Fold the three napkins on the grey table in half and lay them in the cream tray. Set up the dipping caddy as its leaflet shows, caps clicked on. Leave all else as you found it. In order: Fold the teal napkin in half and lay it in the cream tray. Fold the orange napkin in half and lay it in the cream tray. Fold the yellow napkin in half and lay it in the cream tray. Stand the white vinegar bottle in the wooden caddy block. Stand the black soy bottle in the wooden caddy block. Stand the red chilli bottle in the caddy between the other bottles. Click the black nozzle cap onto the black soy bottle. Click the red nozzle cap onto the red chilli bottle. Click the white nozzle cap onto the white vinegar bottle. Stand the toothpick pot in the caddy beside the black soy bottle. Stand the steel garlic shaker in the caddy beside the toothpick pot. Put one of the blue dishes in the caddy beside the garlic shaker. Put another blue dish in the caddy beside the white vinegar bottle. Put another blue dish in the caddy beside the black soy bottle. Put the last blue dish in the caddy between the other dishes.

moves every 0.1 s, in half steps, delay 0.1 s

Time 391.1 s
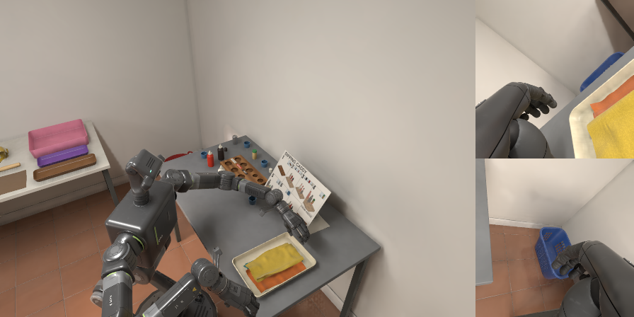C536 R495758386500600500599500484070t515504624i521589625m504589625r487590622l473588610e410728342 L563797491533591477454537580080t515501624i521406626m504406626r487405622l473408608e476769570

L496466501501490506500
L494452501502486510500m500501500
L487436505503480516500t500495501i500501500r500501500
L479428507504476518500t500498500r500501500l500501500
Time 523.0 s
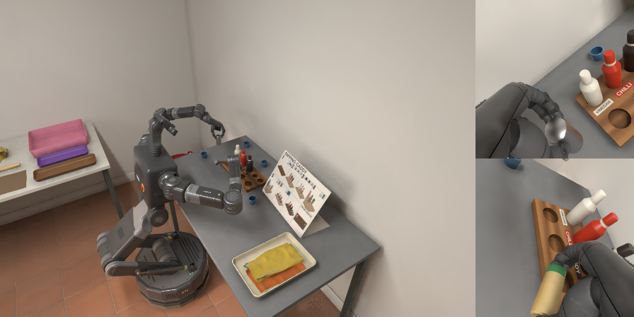C536 R483805622501600500499500600067t515506625i523588626m506588625r490542556l478541551e487765521 L460777697505598483405500469028t516475624i524432625m506432626r490457556l478458551e361750723

R461510498500466502500
R463510498500470500500
R467512499500472500500
R471514498500474500500
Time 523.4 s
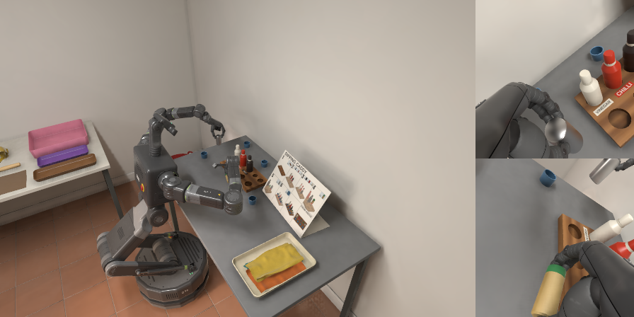C536 R476807622501600500477500597067t514506624i524588626m506588625r490543556l478541551e487766522 L460777697505598484405500469028t516475624i524432625m506432626r490457556l478458551e361750723

R477518499500478502500
R481522498500482500500
R485524497500486500500
R489528496500490500500 Lt501480494i499511497m500509497
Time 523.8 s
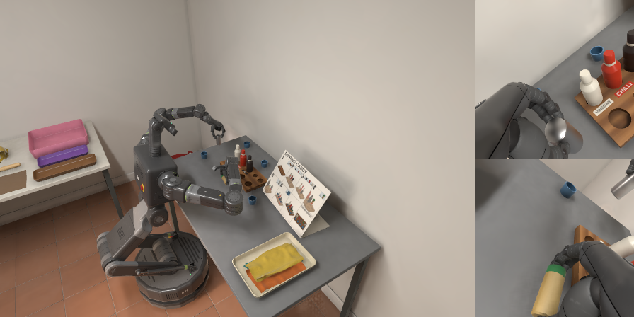C536 R472811622500600500463500593067t514506624i524588626m506588625r490543556l478541551e487769524 L460777697505598483405500469028t516475624i524432625m506432626r490457556l478458551e361750723

R491526498500492500500t501518499m500490499
R496522499500494500500
R496514499
R498508498500498500500
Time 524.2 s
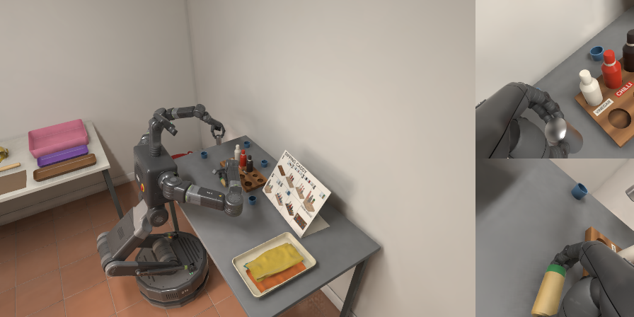C536 R470816622500600500458500591067t514506624i524588626m506588625r490543556l478541551e487771524 L460777697505598484405500469028t515475624i525433625m506432626r490457556l478458551e361750723

hold
hold
hold
Rt502518499
R498500498t502513500i499494500m500493499
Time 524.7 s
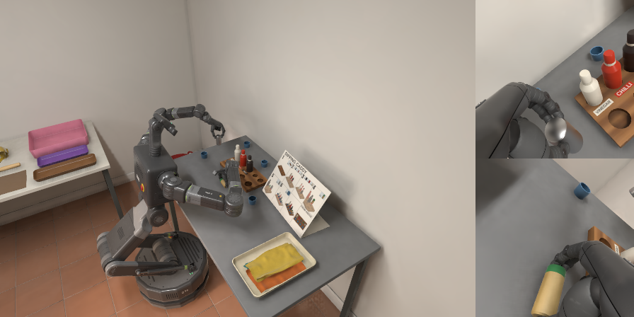C536 R470817622500600500458500591067t514506624i524588626m506588625r490543556l478541551e487772524 L460777697505598484405500469028t515475624i525433625m506432626r490457556l478458551e361750723

Rt500504500i500498500m500497500
Rt499500500i500501500m500501500
Rt499499500i500501500m500502500
Rt499499500i500502500m500502500
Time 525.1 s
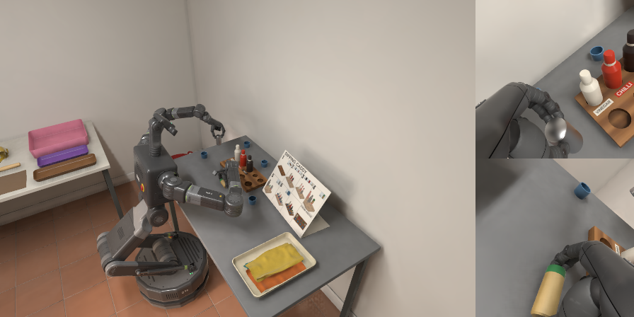C536 R470818622500600500458500591069t515504624i524589625m506589625r490543556l478541551e487772524 L460777697505598483405500469028t515475624i525433625m506432626r490457556l478458551e361750723

Rt500498500i500503500m500502500
Rt500494500i500506500m500505500r500499501l500499501
Rt500493500i500506500m500507500r500499502l500499504
Ri500505500m500505500r500498506l500499503
Rt501498500r500499504l501499506
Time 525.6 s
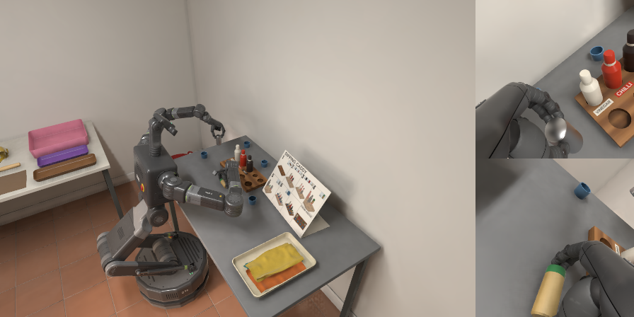C536 R470817622500600500458500591083t514497624i524596626m507596625r490542557l478540554e487772524 L460777697505598483405500469028t515475624i525433625m506432626r490457556l478458551e361750723

hold
Rr500498503l501499504
Rr500498503
R500494498r500499503
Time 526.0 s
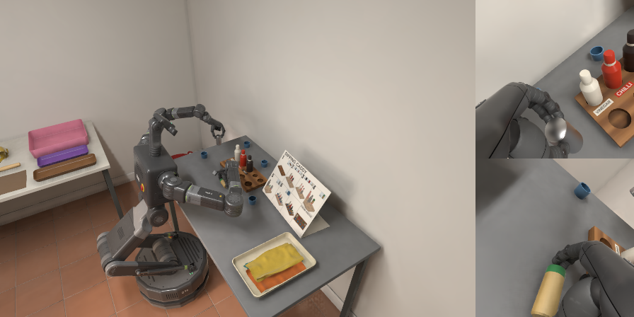C536 R470817622500600500458500591085t515496624i524598626m507597625r490540562l479539559e487772524 L460777697505598483405500469028t515475624i525433625m506432626r490457556l478458551e361750723

R500490498
R500484498r500501501
R498478498r500501501
R498470498r500501501
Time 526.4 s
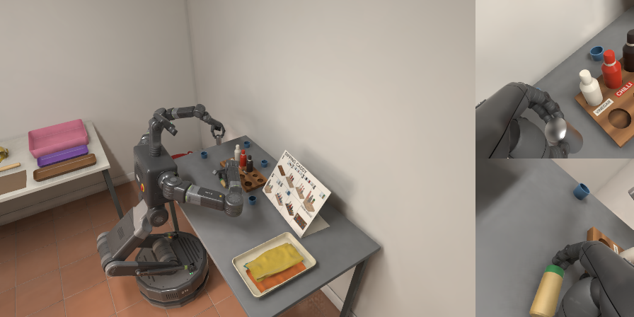C536 R470816622500600500458500591085t515496624i524598626m507597625r490540565l479539559e487771524 L460777697505598483405500469028t515475624i525433625m506432626r490457556l478458551e361750723

R498466498e503480503
R500470500r500500501
R500478498500502498500
R500484498502506498500i500499500 Lt503480495i498511497
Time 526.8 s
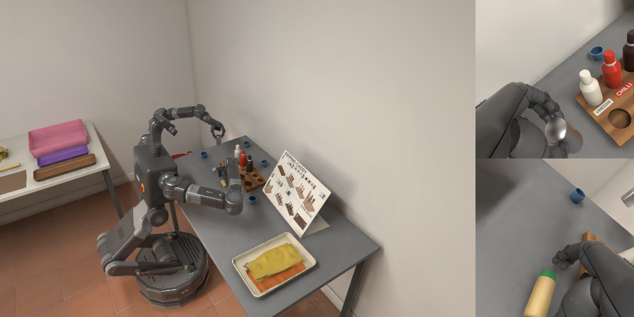C536 R470810622500600500458500591085t515496624i524598626m507597625r490540566l479539559e488768524 L460777697505598483405500469028t515475624i525433625m506432626r490457556l478458551e361750723

R498488498501512496500t500501500i500498500m500499500
R498490500503518493500t500505501m500498500
R496492501504522491500t500502500i500499500
R496492499504528491500t500503500i500499500
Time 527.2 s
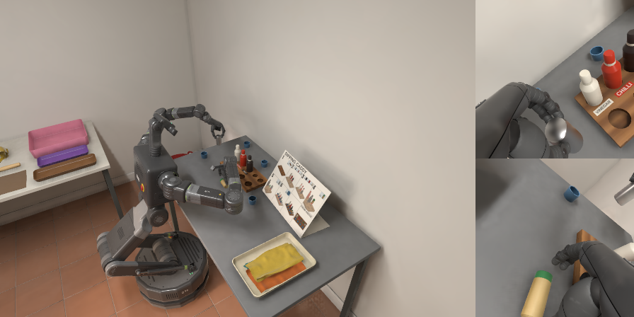C536 R470809622503600500464501593083t515498625i524596626m507596625r490540566l479539559e488767523 L460777697505598483405500469028t516475624i524432625m506432626r490457556l478458551e361750723

R496494499504532489500t500507501i500496501m500496500r500501498l500500498
R494494499503534487500t500499500i500501500m500499500r499500500l500500501
R494494501501536485500t500504500i500498500m500497500r500500499l500501500
R494494501501536485500t500498499i500501499r500500501l500500501
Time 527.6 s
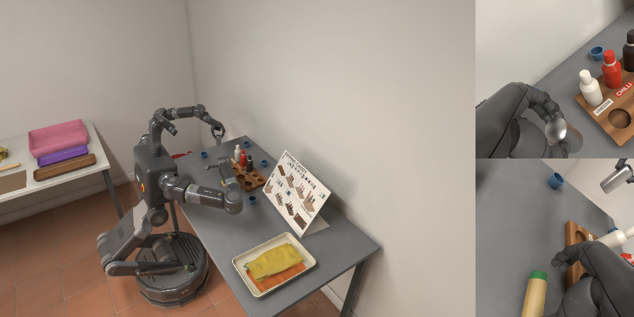C536 R470808622510599502484500599075t515503625i524593626m507593625r490540565l479539558e487765522 L460776697505598484405500469028t516475624i524432625m506432626r490457556l478458551e361750723

R495496503501536485500t500501499i500497499m500497500
R495498503501534485500i500500499e507490533
R495498503499532486500t500507501i500496501m500496500r500500499l501500499
R497496503499530486500t500502500i500497500m500499500r500500501l501500500
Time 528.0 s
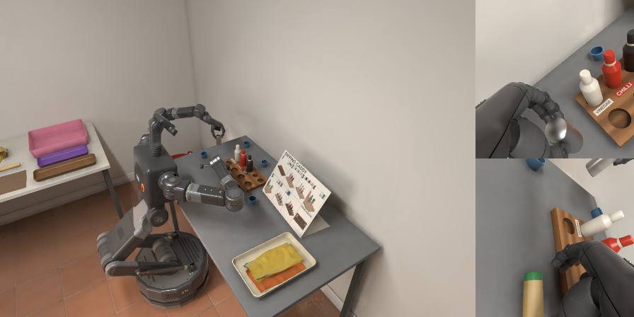C536 R469807623520598498508500600073t515503624i524592625m506591625r490540566l478539560e489764527 L460776697505598483405500469028t516475624i524432625m506432626r490457556l478458551e361750723

R496498501497530486500i500498500
R497500503497528486500t500503500i500498500m500498500r499500500
R495500503497526486500t499500500m500499500r499500500
R495500505495526487500r500500499
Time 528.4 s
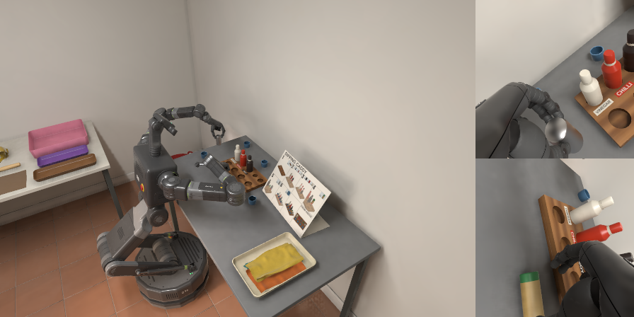C536 R469807624528596491530500596066t515507625i524589625m506588625r490540566l479539559e490763538 L460777697505598484405500469028t516475624i524432625m506432626r490457556l478458551e361749723

R495500505495528487500t500499500i500498500m500499500r501500500
R497500505495528487500t500504500m500498500
R497502505493526487500t500501500
R497502505493526487500t500503500i500499500m500498500e493488569 Lt501480494
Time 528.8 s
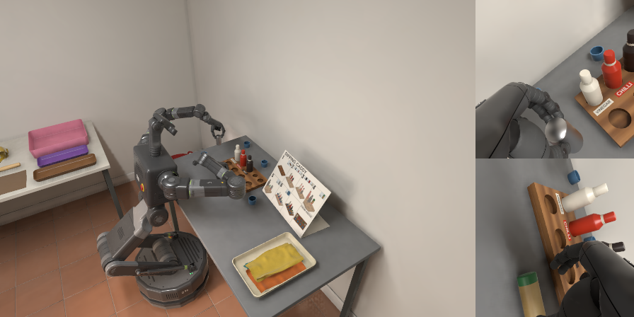C536 R469807624533593484545500590065t515507625i523587625m506587625r490540566l479539559e491762548 L460777697505598484405500469028t516475624i524432625m506432626r490457556l478458551e361749723

R495502505491526488500t500507500i500496500m500495500r499500498l500500498e493476569
R495500505491526488500t500501500i500499500m500499500r499500500l499500500e488464568
R497502505491526488500t500506500i500496500m500496500r500500499l500500499e486460565
R498502502491526488500t500497500i500501500m500501500r500500501l500500501e481458562
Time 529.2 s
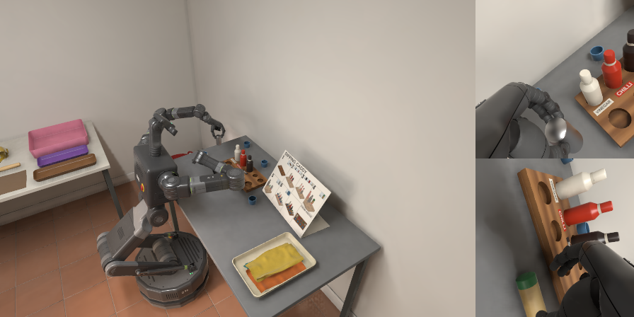C536 R468808625537589472560500580056t515512625i523584625m506583625r490540565l479539558e490758561 L460777697505598483405500469028t515475624i524432625m506432626r490457556l478458551e361750723

R498504502492526490500i500499500e478460560
R498502502490526490500e476462559
R498502502490528490500t500499500m500499500e476466557
R498502502490526492500m500499500e474466551
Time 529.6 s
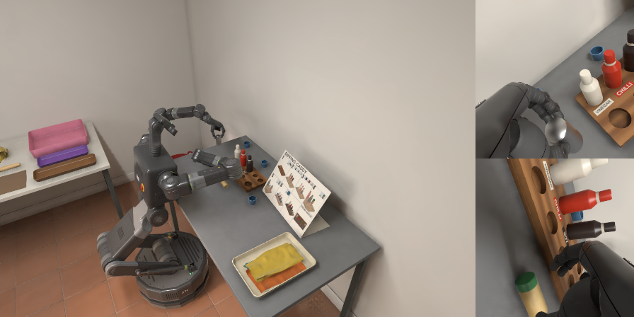C536 R468809626537584460573500569059t515510625i523584626m506584625r490540566l478539559e486751572 L459777697505598483405500469028t515475624i524432625m506432626r490457556l478458551e361750723

R500504502490526492500t500502500i500499500m500498500e473468547
R500502500490524492500t500504500i500498500e473468543
R500502500490522494500t500501500e470470541
R500502500493518495500t500502500i500498500m500498500e476476532
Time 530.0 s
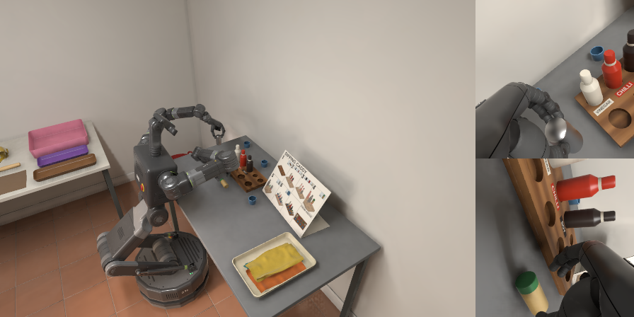C536 R468809626534579448584500555056t515511625i523583626m506582625r490540566l478539559e481744582 L460776697505598483405500469028t515475624i524432625m506432626r490457556l478458551e361750723

R500502500495516495500t500507499i500496500m500495499r500500498l501500498e479482527
R500502498495512497500t500500499i500499500m500499500r500500501l501500500
R500500498495510497500t500498500i500501500m500501500r500500501e485488518
R500500498498506498500r500500501l500500501e487484513
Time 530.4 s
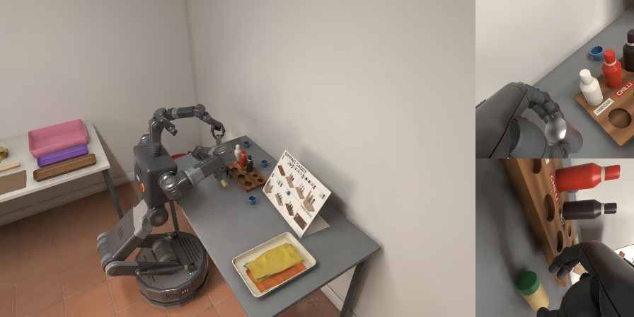C536 R468810626530575441589500545048t515516624i523580626m506579625r490540565l479539558e477741587 L460777697505598483405500469028t515475624i524432625m506432626r490457556l478458551e361750723

R500498500498504498500e486478511
R500498498500502500500
hold
hold
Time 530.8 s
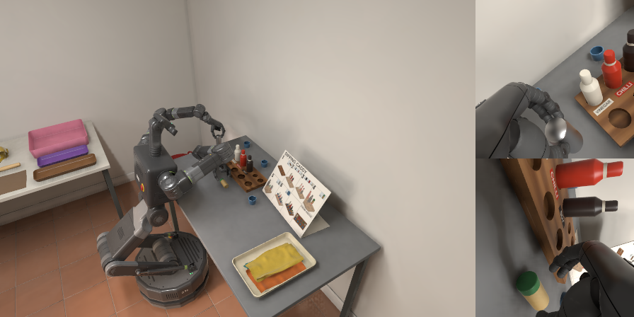C536 R468810626528574439591500542054t515512625i523581626m506581625r490540566l479539559e475738589 L459777697505598483405500469028t515475624i524432625m506432626r490457556l478458551e361750723

hold
R499514496500498500500t500503500i500499500m500499500e493498508
R497528497500496500500t501509499i500496499m500496499r500500498l500500499e488492513
R497534497500494500500t500502500i500499500m500499500r500501500l501500500e491504514
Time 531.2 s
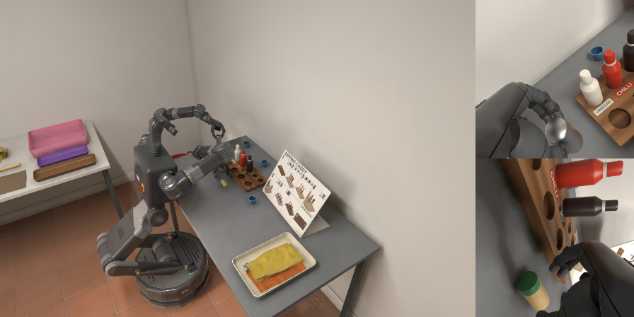C536 R468811626528574439591500542053t515512625i523581626m506581625r490540566l479539559e474737589 L460776697505598483405500469028t515475624i524432625m506432626r490457556l478458551e361750723

R497530497t500507500i500496500m500496500r500500499l500500499e502520508
R499520496t500499500i500498500m500499500r500500501l500500501
R499512496t500505500i500497500m500498500l500501500
R500502498t500497500i501500500l500500501
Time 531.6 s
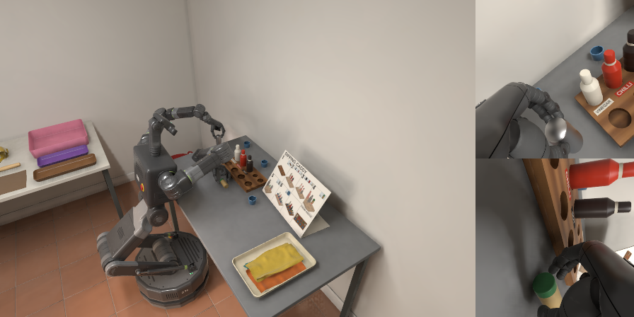C536 R468817626530574440589500545043t515519624i523577625m506577625r490540565l479539559e474740591 L459777697505598483405500469028t515475624i524432625m506432626r490457556l478458551e361750723

R500500498
Ri500501500
Rt500506500i500494500m500495500
Rt500512500i500489500m500489500
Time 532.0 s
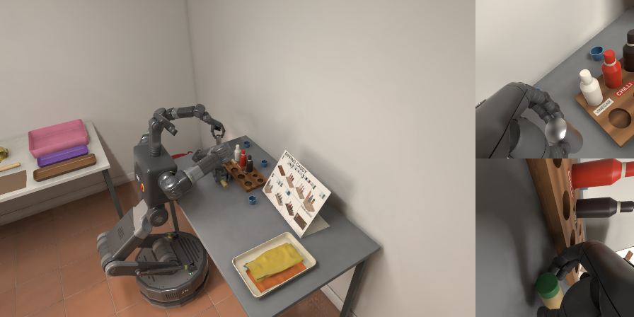C536 R468818626530574440589500545045t515517624i524577625m506577625r490540566l478539560e474740591 L459776697505598483405500469028t515475624i524432625m506432626r490457556l478458551e361750723

Rt500512500i500488500m500488500
Rt500505500i500495500m500495500
Rt500505498i499498499m500499499r500500499l501500499
Rt501514495i499496498m500496497r500500497l501500497 Lm500510496
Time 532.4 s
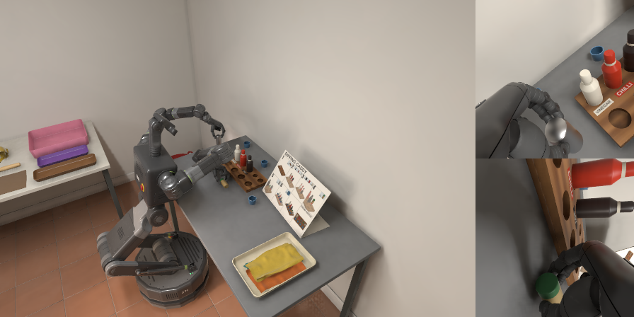C536 R468818626530574440590500545027t515525625i524567626m506568626r490540566l478539560e474740591 L460777697505598483405500469028t515475624i524432625m506432626r490457556l478458551e361750723

Rt502521493i498492497m499492496
Ri499491498r500500497l501500497
R500496498t501518495i499489498m500490497r500500497l501500497
R500494498
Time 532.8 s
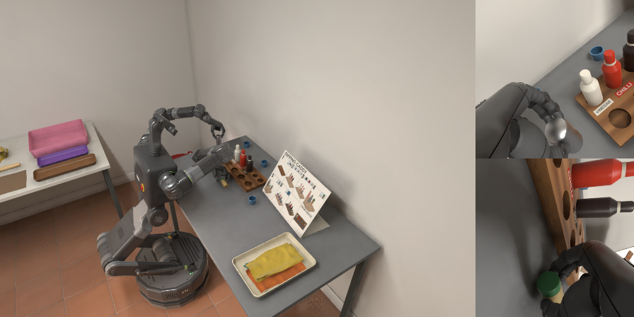C536 R468818626530574440590500545025t515528623i524568625m506568624r490540563l479539556e474740591 L460777697505598483405500469028t515475624i524433625m506433625r490457556l478458551e361750723

R500486498r500500497l500500498
R499480496502502502500r500500497l500500498
R499472496e500478490
R501466496504502501500i498491497m499491497r500501498l500501498e490460492
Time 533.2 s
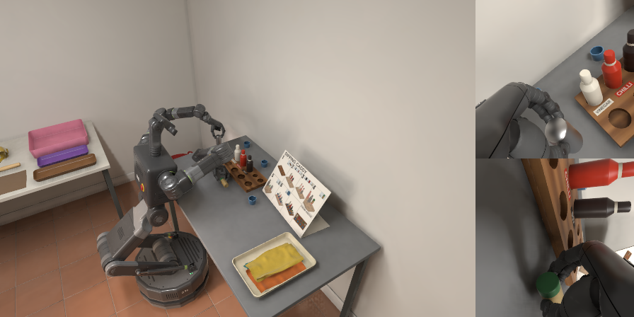C536 R468816626530574440590500544025t515527624i524567625m507568625r490540559l479539554e474739591 L460777697505598483405500469028t515475624i524433625m506433625r490457556l478458551e361750723

R502464498505502503500e490454490
R503466497507502505500e496466482
R505470497511502506500t502519495r499501499l500501499e512478469
R509472494518502508500e514482462
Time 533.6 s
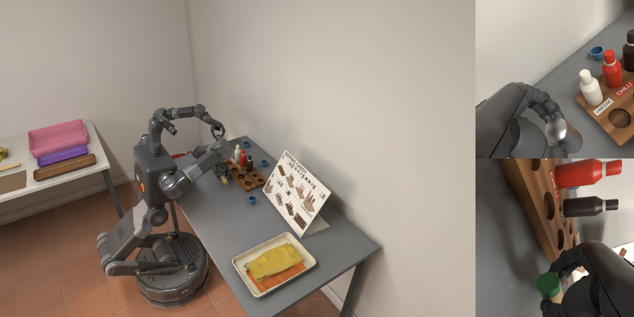C536 R468810626527577442590500543025t515527624i523567625m506567625r490541558l479540552e473732588 L459777697505598483405500469028t515475624i524433625m506433625r490457556l478458551e361750723

R510474492523504509500e522484450
R512474491525506513500r500501499l500501499
R516476490527506512500
R521476491532506514500
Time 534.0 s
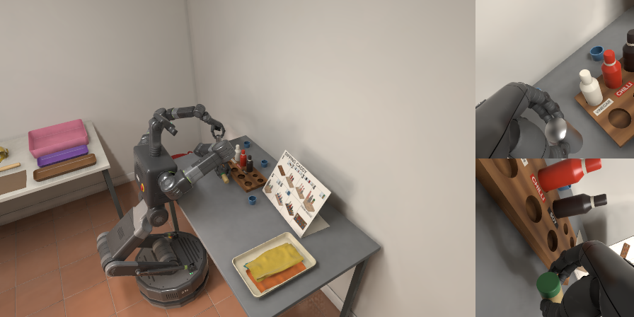C536 R470806625521585453591500541025t515527624i523567625m506568625r490541557l478541551e477729579 L459777697505598483405500469028t515475624i524433625m506433625r490457556l478458551e361750723

R522480489534506515500
R522482489536506515500
R524484489536506515500
R525486491536506515500
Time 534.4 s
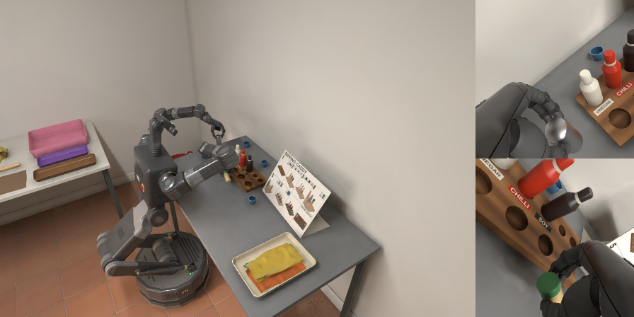C536 R474802625511595472593500537025t515527624i523567625m506568625r490542556l478542551e482729564 L460776697505598483405500469028t515475624i524433625m506433625r490457556l478458551e361750723

R526486490536508515500
R525490491536508515500
R526490490536508513500
R527490492533506511500
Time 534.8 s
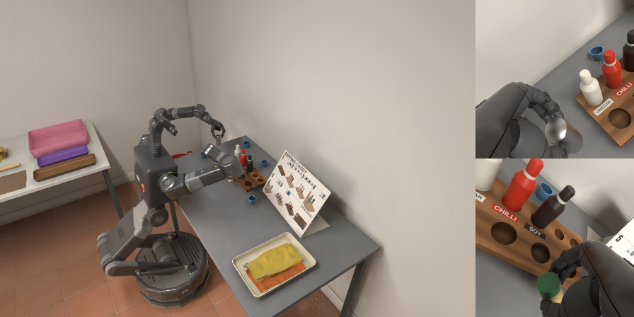C536 R479800624501600496594500533025t515527624i523567625m506568625r490542556l478542551e486733547 L460777697505598483405500469028t515475624i524433625m506433625r490457556l478458551e361750723

R529490492533508509500
R529490494533508509500
R533490493533508509500
R538492494533508509500
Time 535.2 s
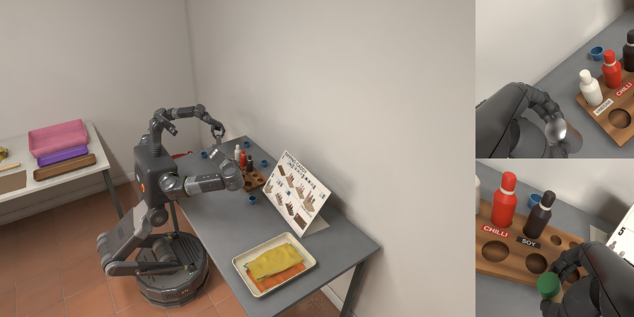C536 R485798624494598521596500527025t515527624i523567625m506568625r490542556l478542551e487741530 L460777697505598483405500469028t515475624i524433625m506433625r490457556l478458551e361750723

R540492495533510509500
R543494499533510509500
R545494500532510507500
R548496504532510507500
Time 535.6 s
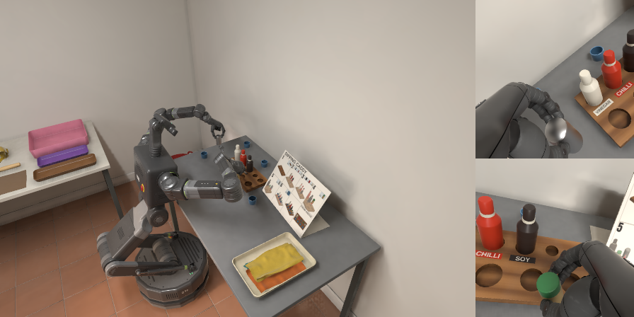C536 R492797624491592539597500522025t515527624i523567625m506568625r490542556l478542551e486746522 L460776697505598483405500469028t515475624i524433625m506433625r490457556l478458551e361750723

R546496506532510505500t501519495r500501500
R547498510530510506500e495526477
R553500517529510504500e498522490
R561502526529510504500
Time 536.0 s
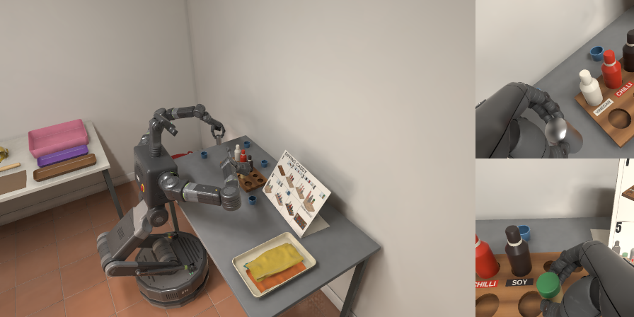C536 R501797626491581558599500516025t515527624i523567625m506568625r490543556l478542550e485753515 L460776697505598484405500469028t515475624i524433625m506433625r490457556l478458551e361750723

R564508531526510505500
R565510533521508504500
R554510531515506501500
R538512522
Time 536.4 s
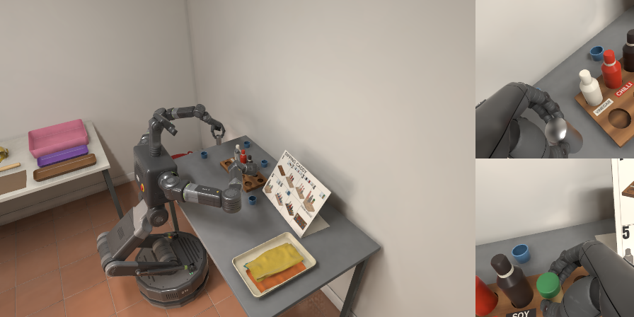C536 R513798632492570571599501510025t515527624i523567625m506568625r490543556l478542550e486758517 L460777697505598484405500469028t515475624i524433625m506433625r490457556l478458551e361750723

R522510516504502499500
R512508510
R506508507e504500509
R503506503
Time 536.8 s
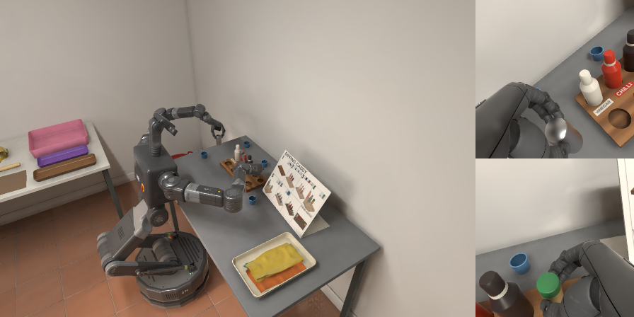C536 R520800636494567574600500508025t515527624i523567625m506568625r490543556l478542550e487760521 L460776697505598484405500469028t515475624i524433625m506433625r490457556l478458551e361750723

hold
hold
R498498498
hold
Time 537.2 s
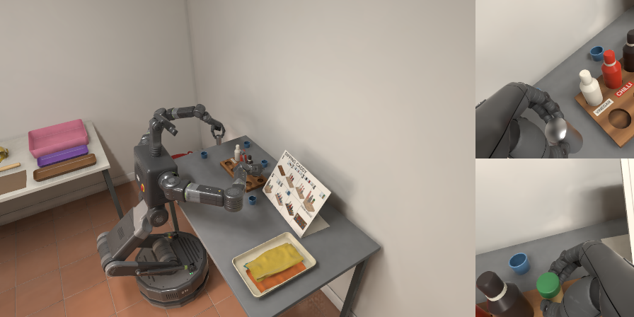C536 R520801637494567574600500508025t515527624i523567625m506568625r490543556l478542550e487760521 L460776697505598484405500469028t515475624i524433625m506433625r490457556l478458551e361750723

hold
R500500500498500498500
R500502500496500499500
R500504500494500499500
R500504498
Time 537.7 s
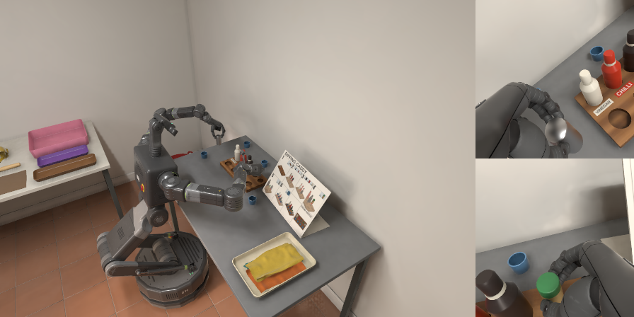C536 R520802637494569572600500508025t515527624i523567625m506568625r490543556l478542550e487760522 L460777697505598484405500469028t515475624i524433625m506433625r490457556l478458551e361750723

R500506498
R498506498
R498508500
R498508500
